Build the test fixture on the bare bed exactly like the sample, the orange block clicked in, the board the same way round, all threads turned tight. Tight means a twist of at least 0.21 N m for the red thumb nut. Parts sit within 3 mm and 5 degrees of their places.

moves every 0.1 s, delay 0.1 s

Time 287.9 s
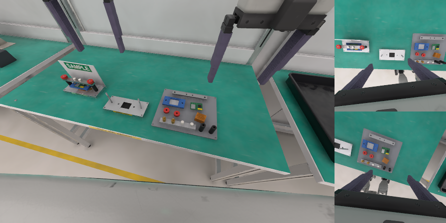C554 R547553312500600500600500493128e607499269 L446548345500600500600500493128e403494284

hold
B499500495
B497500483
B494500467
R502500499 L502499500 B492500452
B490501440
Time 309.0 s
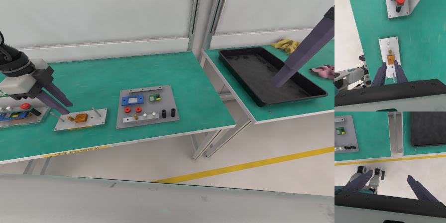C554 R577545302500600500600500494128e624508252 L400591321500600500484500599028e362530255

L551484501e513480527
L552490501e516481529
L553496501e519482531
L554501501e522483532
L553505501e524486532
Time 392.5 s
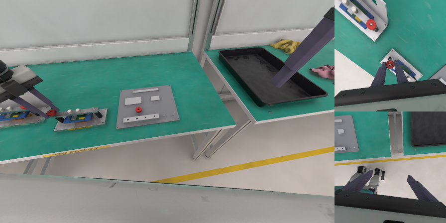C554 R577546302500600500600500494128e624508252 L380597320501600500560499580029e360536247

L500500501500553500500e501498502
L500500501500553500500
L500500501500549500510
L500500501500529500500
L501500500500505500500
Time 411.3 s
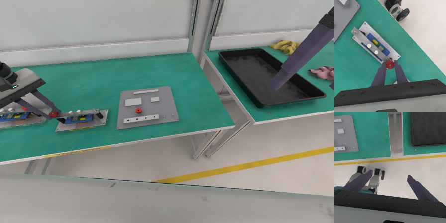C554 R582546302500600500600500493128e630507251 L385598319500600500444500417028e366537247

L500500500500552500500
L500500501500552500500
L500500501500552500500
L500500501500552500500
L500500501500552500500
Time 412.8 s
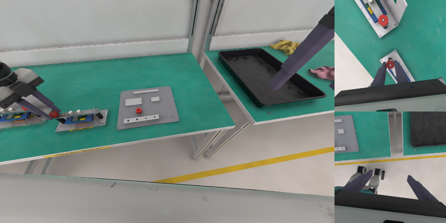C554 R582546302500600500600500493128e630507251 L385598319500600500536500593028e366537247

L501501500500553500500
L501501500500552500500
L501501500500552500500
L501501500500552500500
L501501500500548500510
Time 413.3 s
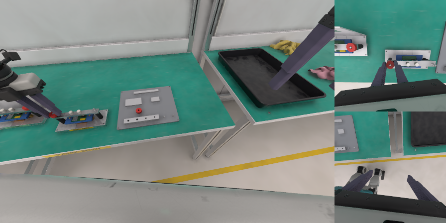C554 R582546302500600500600500493128e630507251 L385598320500600500598500522028e366537247

L501501500500529500500
L501501500500506500500
L500501500500478500500
L501501500500455500500
L500500500500446500500
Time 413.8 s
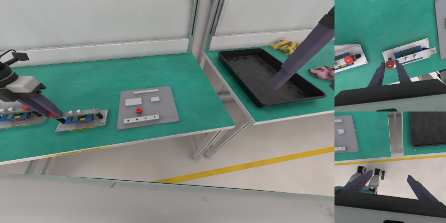C554 R582546302500600500600500493128e630507251 L386598320501600500600499510038e366537247

L500499500500445500500
L499499500500444500500
L500500500500444500500
L500500500500445500500
L500500500500445500500
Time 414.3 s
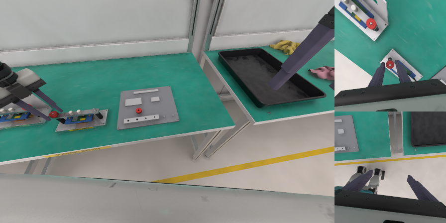C554 R582546302500600500600500493128e630507251 L386598319500600500542500591038e366537247

L500500500500445500500
L500500500500445500500
L500500500500445500500
L500500500500444500500
L500500500500444500500
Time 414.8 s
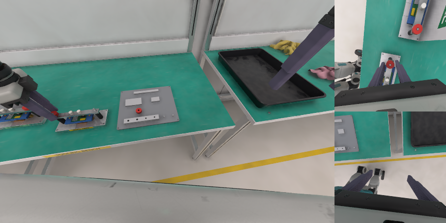C554 R582546302500600500600500493128e630507251 L386598319500600500443500582038e366538247

L500500500500445500500
L500500500500445500500
L500500500501445500500e499496498
L500500500501445500500
L500500500500445500500
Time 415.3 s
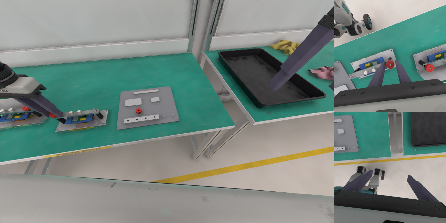C554 R582546302500600500600500493128e630507251 L386598319500600501400500493038e366538247

L500501500500444500500
L500500500500444500500
L500500500500445500500
L500500500500445500500
L500500500500445500500
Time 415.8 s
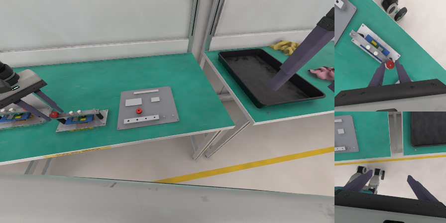C554 R582547302500600500600500493128e630507251 L386599320500600500455500410038e366538247

L500500500500445500500
L500500500500445500500
L500500500500448500462
L500500500500466500500
L500500500500486500500
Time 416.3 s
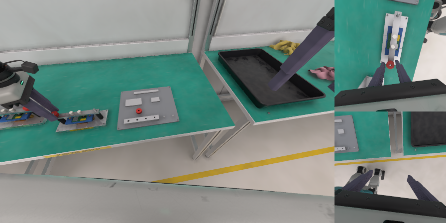C554 R582546302500600500600500493128e630507251 L385599319500600500549500413038e366538247

hold
hold
L500500500
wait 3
L500500500500523500500
L500500500500546500500
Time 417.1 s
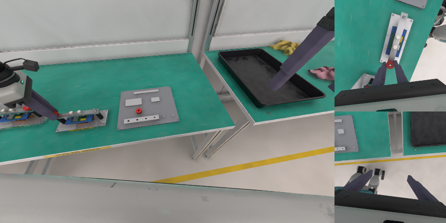C554 R582546302500600500600500493128e630507251 L385599319500600500551500414028e366538247

L500500500500555500500
L500500500500555500500
L500500500500555500500
L500500500500553500500
L500500500500540500500
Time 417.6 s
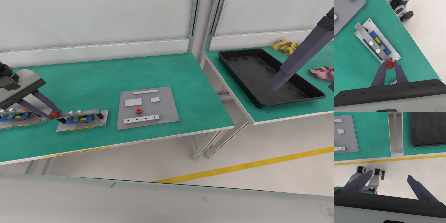C554 R582546302500600500600500493128e630507251 L385599319500600500454500411028e366538247

L500500500500526500500
L500500500500520500500
L500500500500519500500
L500500501500518500500
L500500501500520500500
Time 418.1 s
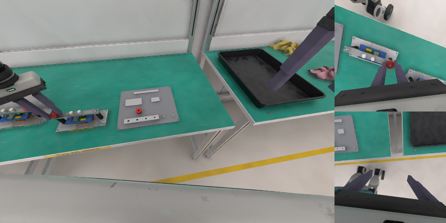C554 R582546302500600500600500493128e630507251 L385599319500600500418500443028e366538247

L500500501500534500500
L500500501500545500500
L500500501500538500500
L500500501500526500500
L500500501500520500500
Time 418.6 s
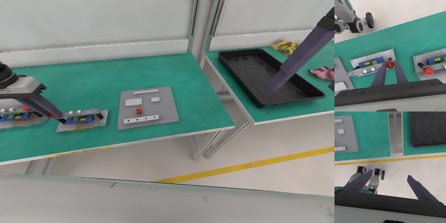C554 R582546302500600500600500493128e630507251 L385599319500600501400500500028e366538247

L500500501500518501500
L501500501500518501500
L501500501500521500500
L501500501500534500500
L501500501500544501500
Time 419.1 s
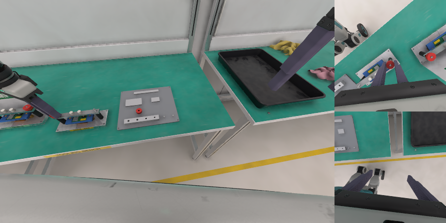C554 R582546302500600500600500493128e630507251 L385599319500600500408500539028e366538247

L501500501500535500500
L501500501500520500500
L501500501500512500500
L501500501500510500500
L501500501500510500500
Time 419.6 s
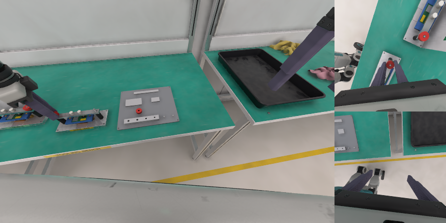C554 R582546302500600500600500493128e630507251 L385599319500600500436500577028e366538247

L501500501500512500500
L501500500500519500500
L501500500500525500500
L501500500500521500500
L501500500500514500500
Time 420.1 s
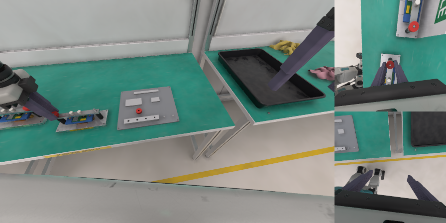C554 R582546302500600500600500493128e630507251 L385599319500600500465500594028e366538247

L501500500500511500500
L501500500500511500500
L501500500501511500500
L501500500501511500500
L501500500500511500500
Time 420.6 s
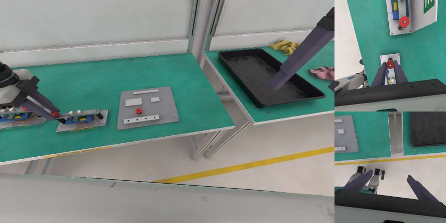C554 R582546302500600500600500493128e630507251 L385599319500600500485500599028e366538247

L500500500500496500500
hold
hold
hold
hold
L500500500500508500500
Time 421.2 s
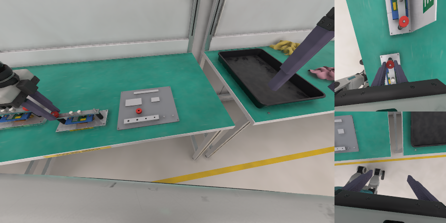C554 R582546302500600500600500493128e630507251 L385599319500600500484500599028e366538247

L500500500500516500500
L500500500500513500500
hold
hold
L500500500500510500500
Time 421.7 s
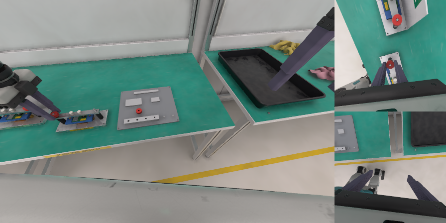C554 R582546302500600500600500493128e630507251 L385599319500600500498500600028e366538247

L500500500500517500500
L500500500500513500500
hold
hold
L500500500500502500510
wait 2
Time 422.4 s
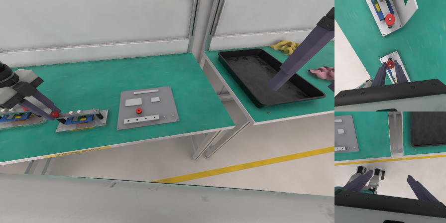C554 R582546302500600500600500493128e630507251 L385599319500600500513500599028e366538247

hold
hold
hold
L500498500
L501491500
